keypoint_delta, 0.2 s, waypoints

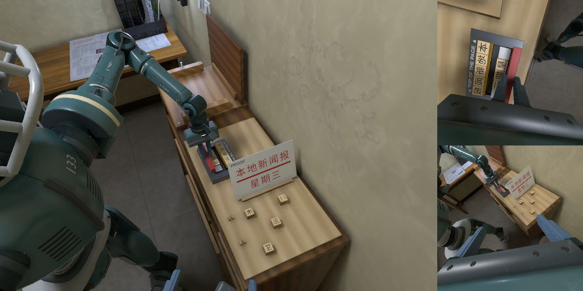R -47 467 128, 3 64 77, 99 10 -12, 110. L -110 779 660, 7 99 -15, -93 1 -37, 15. Base. Camera 1697, -6 74 67, 100 8 0

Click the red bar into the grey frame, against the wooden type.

R500500500 L502511500514500506487500495 B500500500
